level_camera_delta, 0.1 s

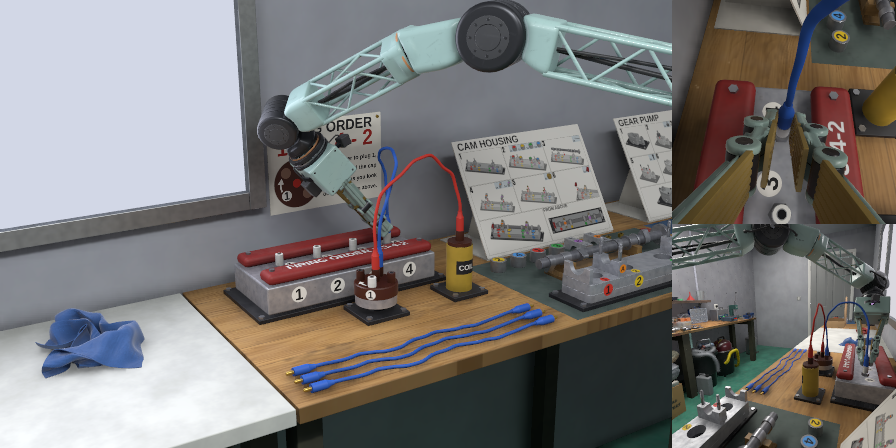R 83 528 1709, 60 75 27, 41 0 -91, 14. Camera 653, -1 29 96, 100 3 0

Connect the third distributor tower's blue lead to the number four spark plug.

R499498499500500499486
